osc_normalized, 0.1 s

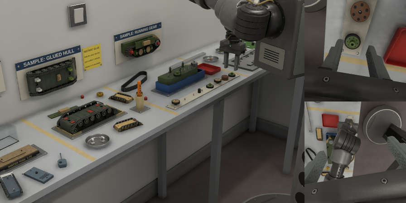R 457 -78 507, 0 0 -100, -79 -61 0, 110. L 470 -8 51, 0 0 -100, 95 33 0, 43. Base. Camera -904 1157 694, 80 -43 -42, -48 -88 -2

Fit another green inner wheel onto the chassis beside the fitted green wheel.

[0.000, 0.000, 0.000, 0.000, 0.000, 0.000, -1.00, -0.003, -0.004, -0.040, 0.000, 0.000, 0.000, 0.23, 0.000, 0.000, 0.000]
